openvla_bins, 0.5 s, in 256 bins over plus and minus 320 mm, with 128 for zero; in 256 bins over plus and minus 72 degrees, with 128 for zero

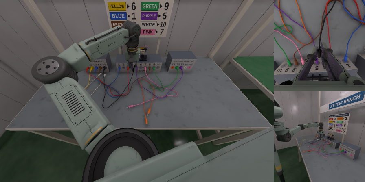R -24 -150 639, 1 58 82, -99 -8 7, 11. Base. Head -18 52. Camera 525, 0 -62 -79

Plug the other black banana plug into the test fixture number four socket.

124 123 155 129 123 122 1 128 128 128 128 128
